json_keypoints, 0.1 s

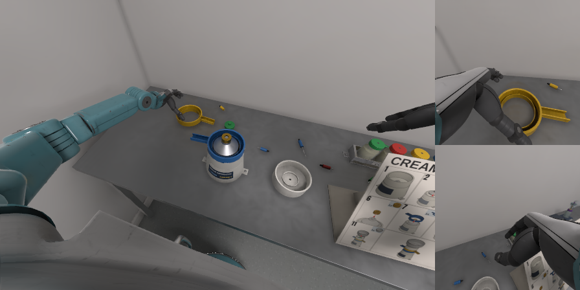R 476 -213 334, 43 43 -79, 71 -71 0, 26, tips 15 19 124, 15 75 126, 7 44 74. L 639 371 71, 30 -52 -80, -86 -50 0, 96, tips 15 30 112, 21 -124 112, 4 -125 113. Base. Head 20 53. Camera 126 25 591, 57 20 -80, 34 -94 0
{"right": {"points": [424.1, -265.1, 428.9, 460.1, -196.9, 334.2, 492.4, -229.1, 334.3], "thumb": [15.3, 18.8, 124.2], "index": [15.5, 74.8, 125.5], "middle": [6.6, 44.0, 73.6]}, "left": {"points": [602.7, 433.3, 166.8, 588.9, 341.4, 71.2, 689.2, 399.7, 71.2], "thumb": [14.9, 30.4, 111.9], "index": [21.1, -123.6, 112.5], "middle": [3.7, -124.5, 113.2]}, "base": [0.0, 0.0, 0.000], "head": [0.342, 0.927]}

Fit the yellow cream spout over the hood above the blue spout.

{"right": {"points": [424.0, -265.2, 428.9, 460.1, -197.0, 334.3, 492.2, -229.1, 334.3], "thumb": [15.8, 19.0, 124.2], "middle": [6.6, 43.1, 73.2]}, "left": {"points": [602.5, 432.6, 166.2, 590.0, 340.9, 70.4, 689.4, 400.1, 70.6], "thumb": [15.1, 30.6, 111.7], "index": [21.0, -123.6, 112.0], "middle": [3.7, -124.5, 113.1]}, "base": [0.0, -0.2, 0.000]}
